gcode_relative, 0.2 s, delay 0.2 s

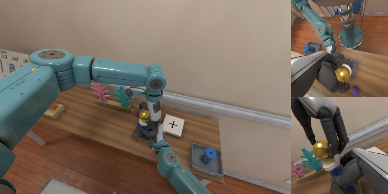R 458 133 865, 32 87 -37, 94 -34 0, 35, tips 14 23 124, 20 73 125, 4 72 125. L 457 134 956, 33 51 -80, 44 67 60, 57, tips 15 -11 124, 21 -83 126, 3 -82 126. Base. Camera 127 25 1421, 67 22 -71, 31 -95 0

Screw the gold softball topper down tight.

T1 G91 G1 X0.0 Y0.0 Z0.0 A0.0 B0.0 C0.0 S20.2
T2 G91 G1 X1.6 Y-0.4 Z-0.2 A0.2 B-0.3 C25.2 S57.3
